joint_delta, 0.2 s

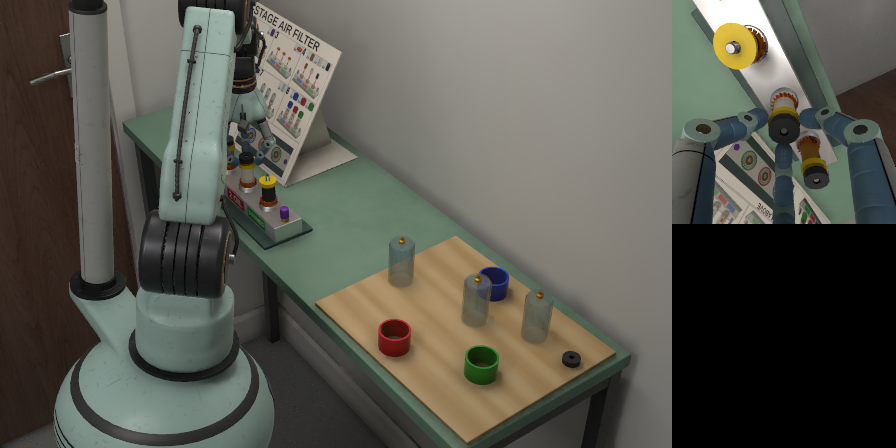R joints -53 29 97 -8 50 -64, 301 410 967, 0 -1 -100, -53 85 -1, 35, tips 0 -26 147, 22 12 147, -22 12 147. Torso joints 283. Base. Camera -465 -1045 1991, 45 67 -59, 83 -56 -1

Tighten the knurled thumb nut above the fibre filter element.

R500499502499498494499t500500500i500500500m500500500 B500500500
